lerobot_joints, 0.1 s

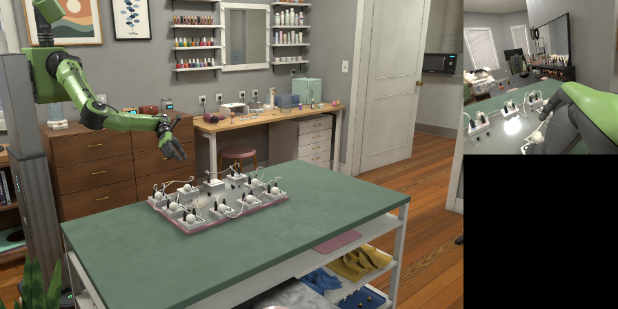R joints -14 60 95 -105 160, 304 -663 980, 25 -67 -70, -82 -53 21, 26, tips 15 18 124, 15 75 125, 6 44 74, -10 40 66. Torso joints 787. Base. Camera -446 -1850 1415, 62 73 -29, 76 -65 -2
{"j1.pos": -14.3, "j2.pos": 60.0, "j3.pos": 94.7, "j4.pos": -104.6, "j5.pos": 160.4, "grip.pos": 27, "thumb_x.pos": 15.3, "thumb_y.pos": 18.2, "thumb_z.pos": 123.9, "index_x.pos": 15.4, "index_y.pos": 74.7, "index_z.pos": 125.2, "middle_x.pos": 6.5, "middle_y.pos": 43.8, "middle_z.pos": 74.4, "ring_x.pos": -10.2, "ring_y.pos": 40.1, "ring_z.pos": 66.1, "t1.pos": 786.9, "forward.pos": 0.0, "left.pos": 0.0, "turn_left.pos": 0.0}

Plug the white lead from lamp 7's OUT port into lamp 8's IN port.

{"j1.pos": -20.8, "j2.pos": 64.9, "j3.pos": 101.2, "j4.pos": -103.7, "j5.pos": 159.2, "grip.pos": 27, "thumb_x.pos": 15.4, "thumb_y.pos": 18.1, "thumb_z.pos": 123.9, "index_x.pos": 15.4, "index_y.pos": 74.8, "index_z.pos": 125.2, "middle_x.pos": 6.5, "middle_y.pos": 43.8, "middle_z.pos": 74.5, "ring_x.pos": -10.2, "ring_y.pos": 40.1, "ring_z.pos": 66.2, "t1.pos": 786.8, "forward.pos": 0.1, "left.pos": 0.0, "turn_left.pos": 0.0}
